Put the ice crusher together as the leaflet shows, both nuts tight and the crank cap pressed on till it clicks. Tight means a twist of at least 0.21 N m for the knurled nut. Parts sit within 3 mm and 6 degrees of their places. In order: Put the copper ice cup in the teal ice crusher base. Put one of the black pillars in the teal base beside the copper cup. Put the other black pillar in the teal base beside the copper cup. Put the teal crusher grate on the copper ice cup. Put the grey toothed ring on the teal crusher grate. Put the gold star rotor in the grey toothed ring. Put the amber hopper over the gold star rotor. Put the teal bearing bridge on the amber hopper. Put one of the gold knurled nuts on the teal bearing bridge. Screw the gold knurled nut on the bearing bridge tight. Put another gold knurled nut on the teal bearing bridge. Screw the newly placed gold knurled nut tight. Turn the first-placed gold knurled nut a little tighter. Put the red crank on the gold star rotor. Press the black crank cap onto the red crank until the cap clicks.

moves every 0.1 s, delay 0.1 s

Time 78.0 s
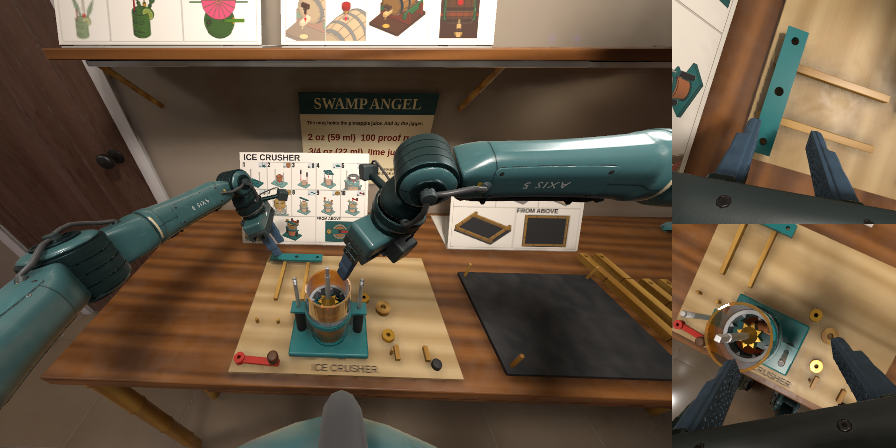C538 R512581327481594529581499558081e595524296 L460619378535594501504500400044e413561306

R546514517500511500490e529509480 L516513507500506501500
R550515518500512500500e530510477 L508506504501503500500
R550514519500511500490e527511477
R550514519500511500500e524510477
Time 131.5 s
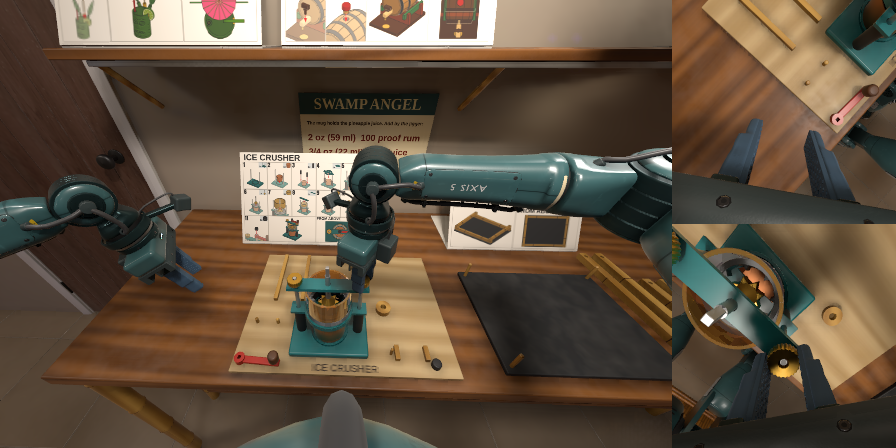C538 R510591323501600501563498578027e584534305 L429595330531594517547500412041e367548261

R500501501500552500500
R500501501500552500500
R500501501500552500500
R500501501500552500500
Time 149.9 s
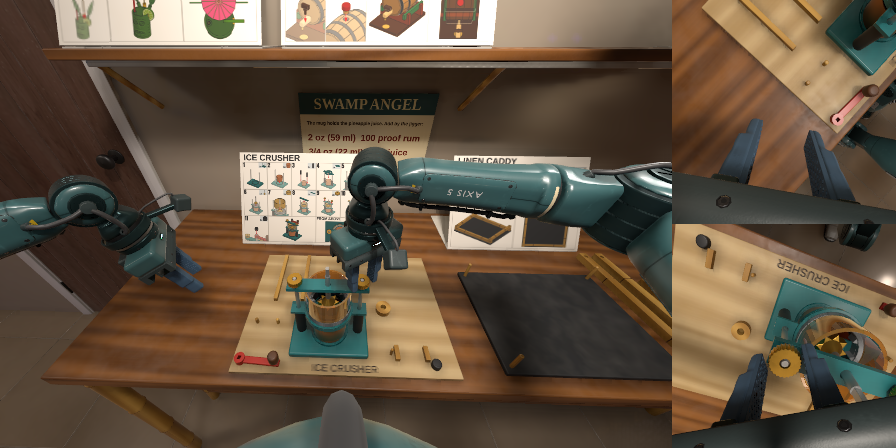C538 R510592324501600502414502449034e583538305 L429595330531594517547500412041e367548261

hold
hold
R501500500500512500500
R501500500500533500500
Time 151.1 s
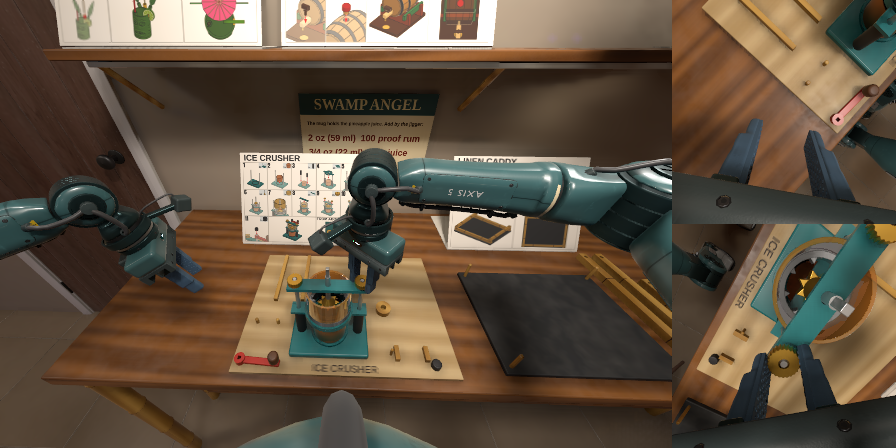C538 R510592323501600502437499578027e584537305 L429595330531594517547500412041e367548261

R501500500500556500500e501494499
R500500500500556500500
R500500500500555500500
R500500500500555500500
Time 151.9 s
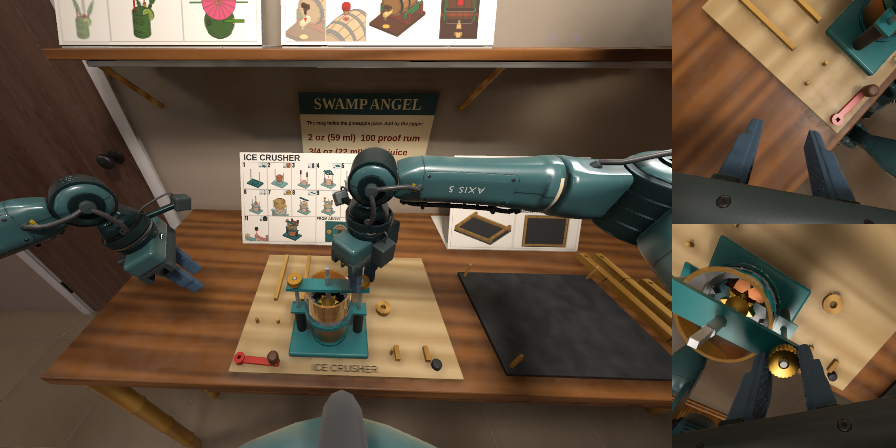C538 R510592323501600501581498559027e583534305 L429595330531594517547500412041e367548261

R500499500500555500500
R500499500500556500500
R500499500500556500500
R500499500500555500500e500493499
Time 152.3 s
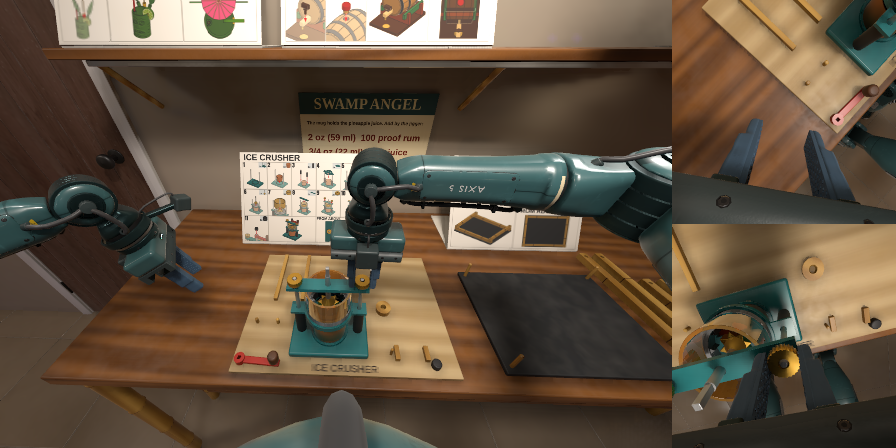C538 R510592323501600501598499482027e583533305 L429595330531594517547500412041e367548261

R500499500500555500500
R500499500500556500500
R500499500500544500500
R500499500500522500500
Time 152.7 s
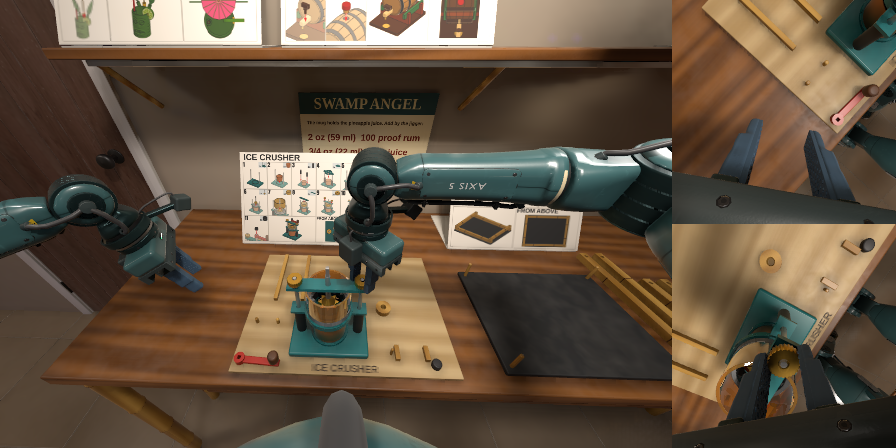C538 R510592323501600501555501416027e583531304 L429595330531594517547500412041e367548261

R500499500500506500500
hold
hold
R500499500500500500510
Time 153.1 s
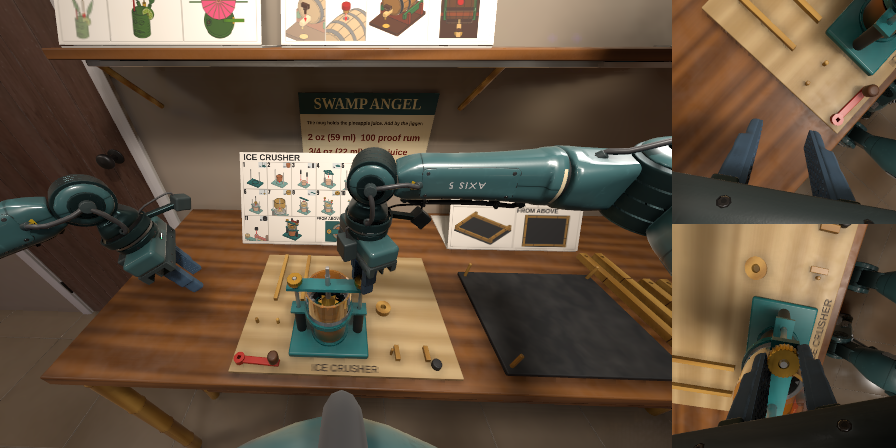C538 R510592323501600501538501407027e583530304 L429595330531594517547500412041e367548261

R500499500500500500507
hold
hold
R500501500500488500500
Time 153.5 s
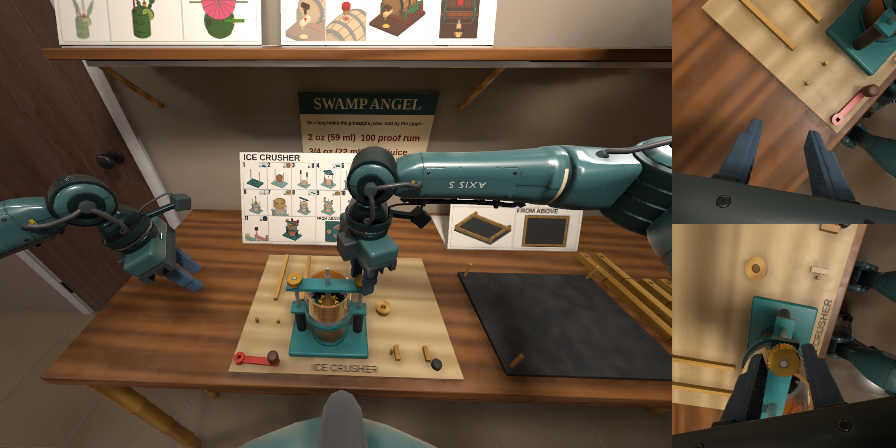C538 R510591323501600501538501407034e583530304 L429595330531594517547500412041e367548261

R501501500500466500500
R501500500500450500500
R500500500500445500500
R500500500500445500500e501501500
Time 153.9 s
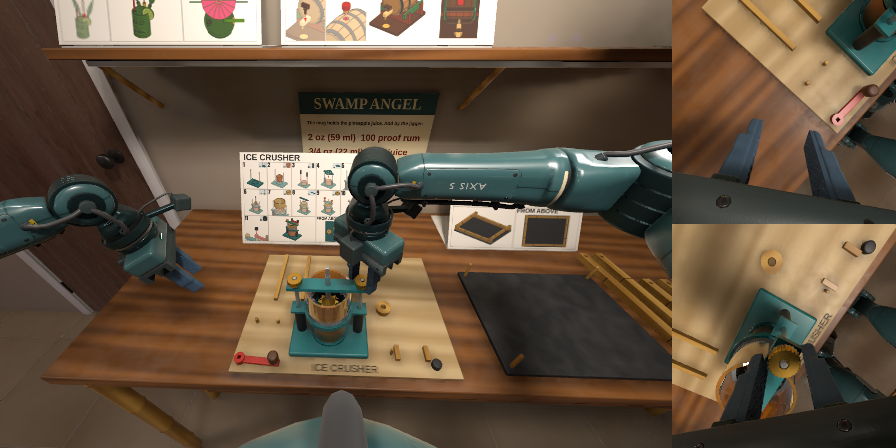C538 R510591323501600501572500430034e583532304 L429595330531594517547500412041e367548261

R500500500500445500500
R500500500500444500500
R500501499500445500500
R500500500500445500500
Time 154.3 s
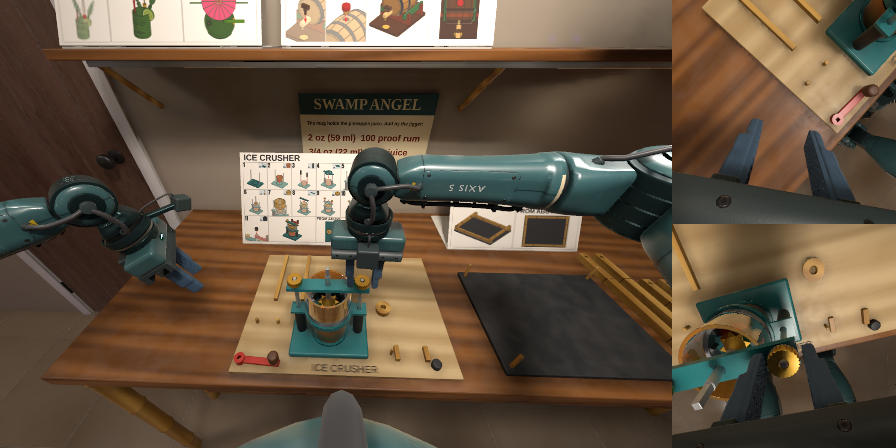C538 R510592323501600501600499504034e583533305 L429595330531594517547500412041e367548261

R501500500500444500500
R501500501500445500500e500501500
R500500500500445500500
R500500500500444500500
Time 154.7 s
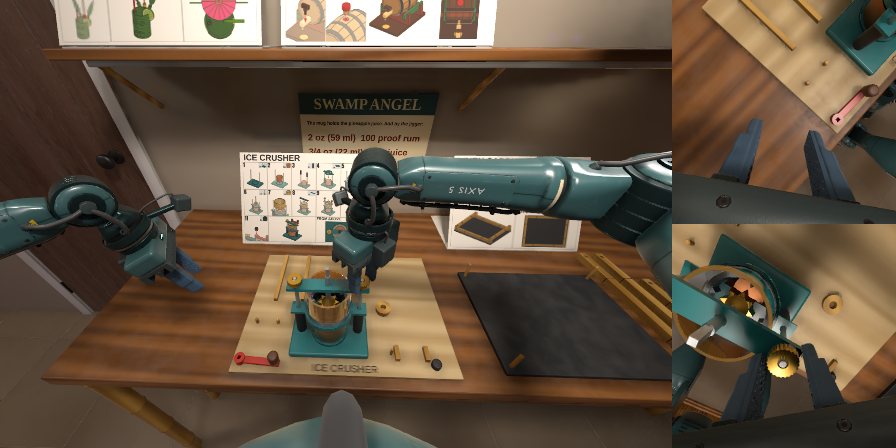C538 R510592323501600501567498575034e583535305 L429595330531594517547500412041e367548261

R500500500500444500500
R500500500500445500500
R500500500500445500500e500500500
R500500500500444500500
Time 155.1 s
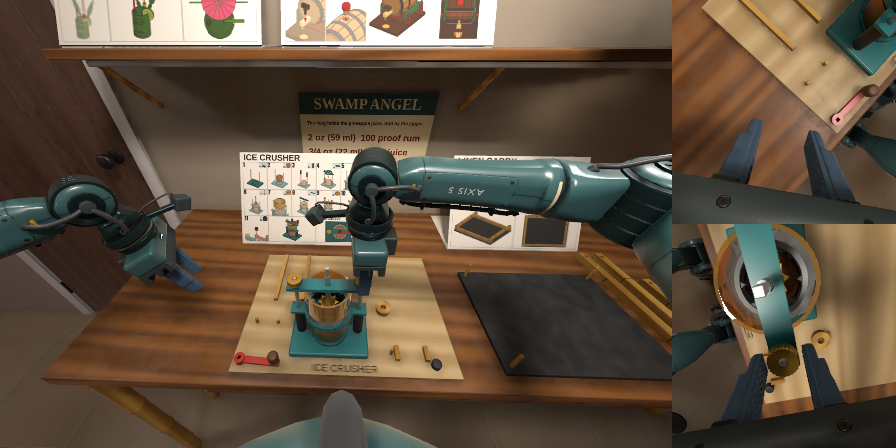C538 R510592323501600502492499600034e583536305 L429595330531594517547500412041e367548261

R500500500500444500500
R500500500500445500500
R500500501500445500500
R500500500500445500500
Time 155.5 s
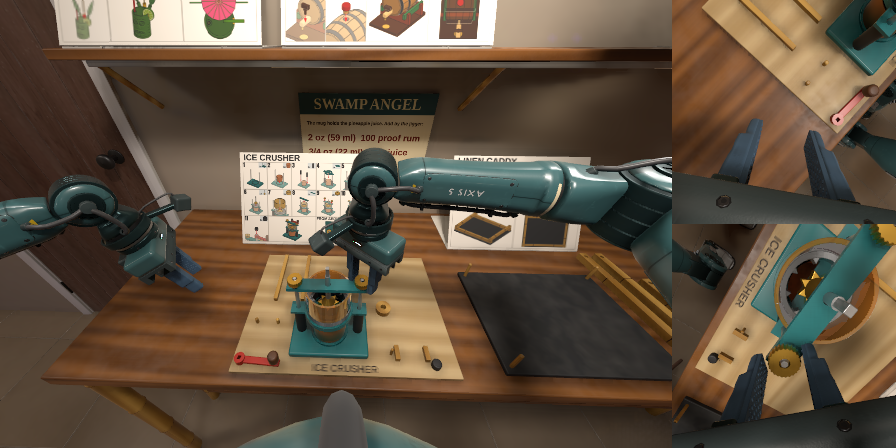C538 R510592323501600502422500562034e584537305 L429595330531594517547500412041e367548261

R500500500500445500500e500500500
R500500500500445500500
R500500500500445500500
R500501500500457500500
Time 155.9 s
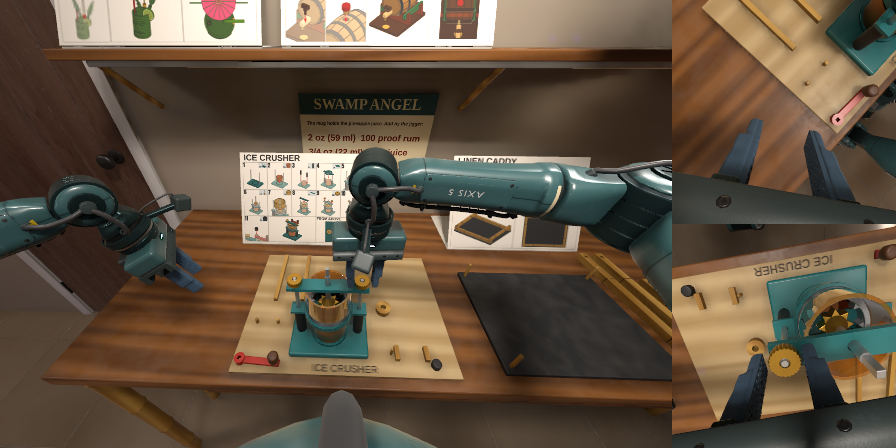C538 R510592323501600502401501487034e584538305 L429595330531594517547500412041e367548261

R500500500500478500500
R500500500500494500500
hold
R500500500500500500466
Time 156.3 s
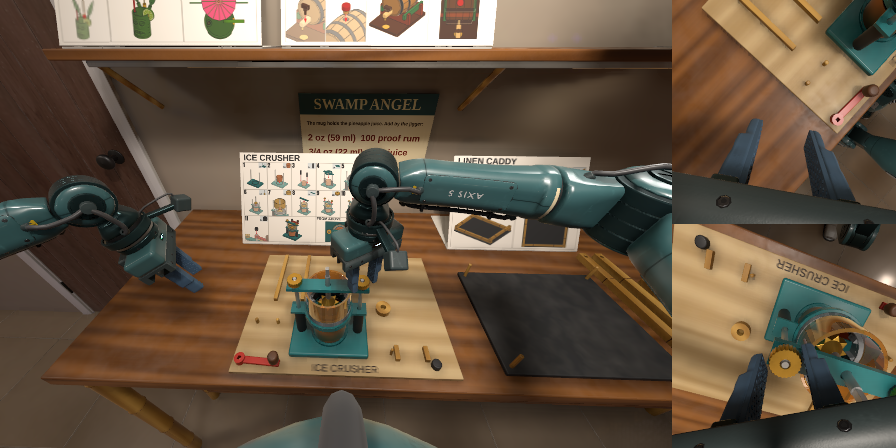C538 R510592323500600502414501450034e584538305 L429595330531594517547500412041e367548261

hold
hold
hold
R500500501500512499500
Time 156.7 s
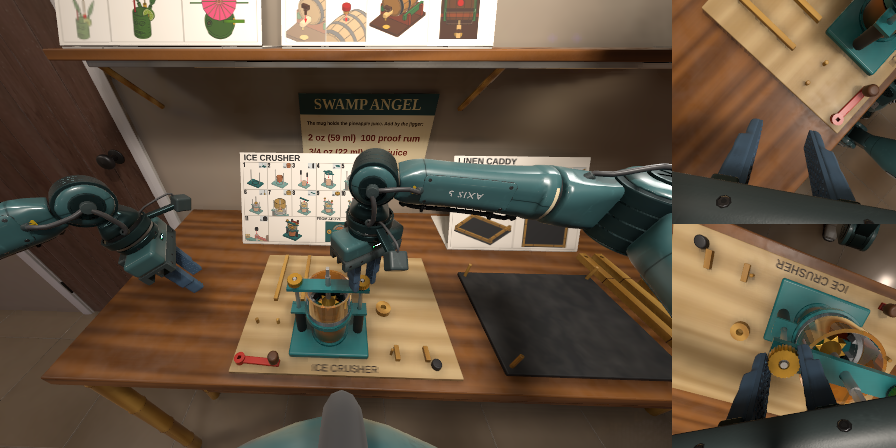C538 R510592323500600501414501449027e584538305 L429595330531594517547500412041e367548261

R501500501500534499500
R501500501500549500500
R501500501500554500500e501494499
R501500501500555500500
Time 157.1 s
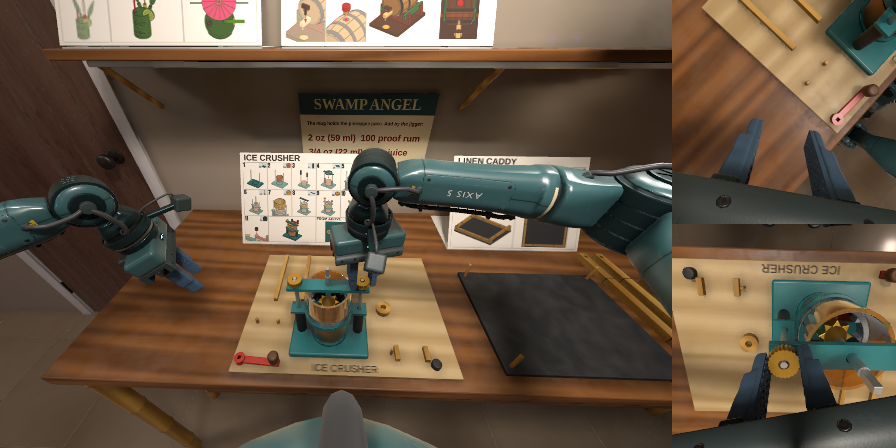C538 R510592323501600501401501488027e584538305 L429595330531594517547500412041e367548261

R501500501500555500500
R501500501500555500500
R501500501500556500500
R501500500500556500500
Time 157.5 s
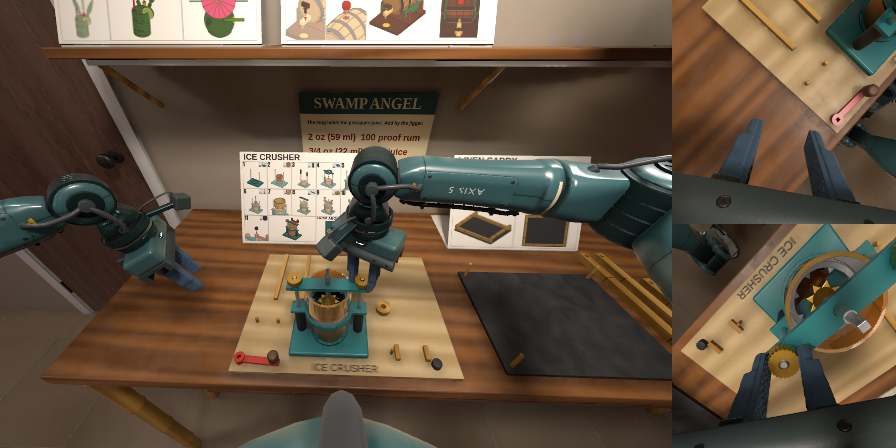C538 R510591323501600501421500562027e584536305 L429594330531594517547500412041e367548261

R501500500500556500500
R501500500500556500500
R501500500500556500500
R501500500500555500500
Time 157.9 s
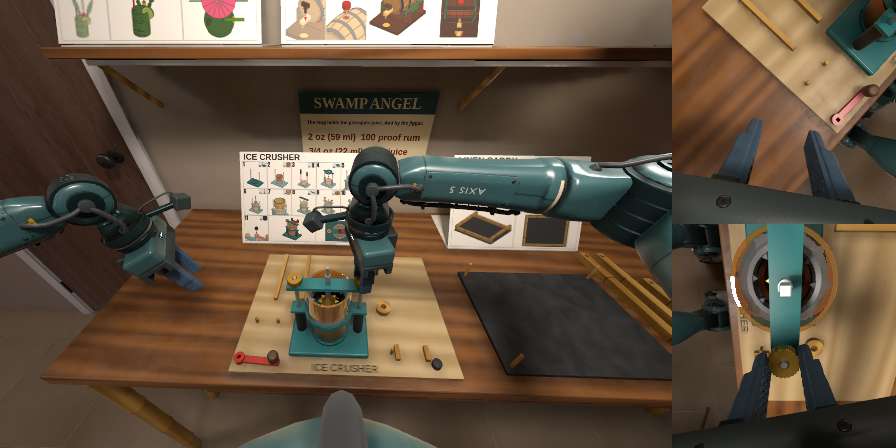C538 R510591323500600502490498599027e584535305 L429594330531594517547500412041e367548261

R501500500499556500500
R501500500499545500500
R501499500500524500500
hold
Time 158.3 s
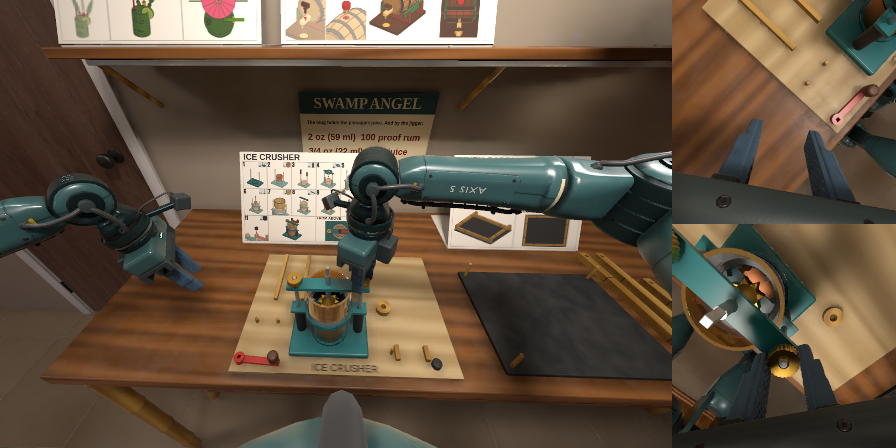C538 R510591323500600501559499581027e584535305 L429594330531594517547500412041e367548261

hold
hold
R500499501500522500500
R500499501500540500500
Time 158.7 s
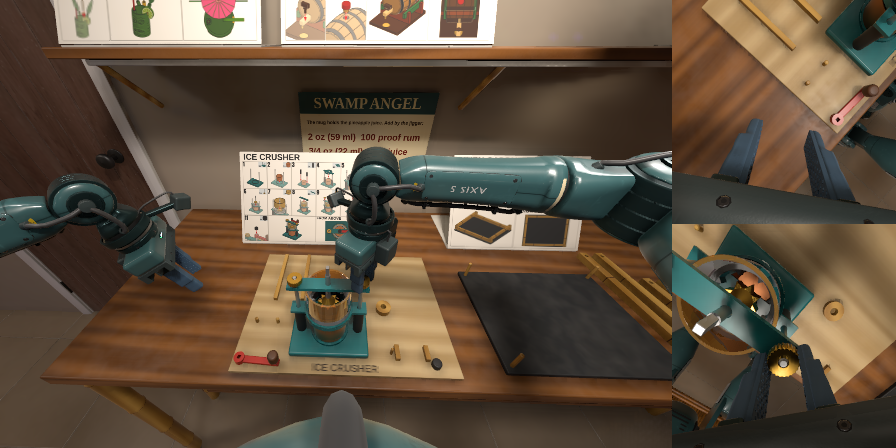C538 R510591323500600501564499577027e584535305 L429594330531594517547500412041e367548261

R500500501500532499500
R500500501500513499500
R500500500500504500500
hold
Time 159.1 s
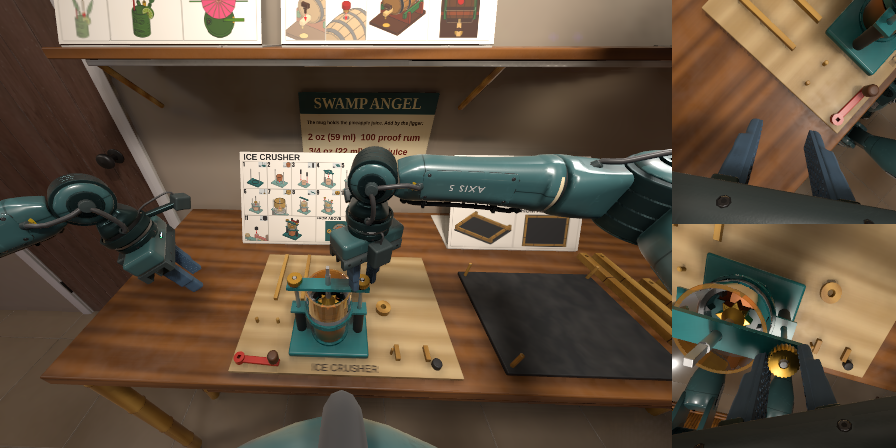C538 R510591323501600501588499548027e583534305 L429594330531594517547500412041e367548261

R500500500500501500513
hold
R500500500500501500500
hold
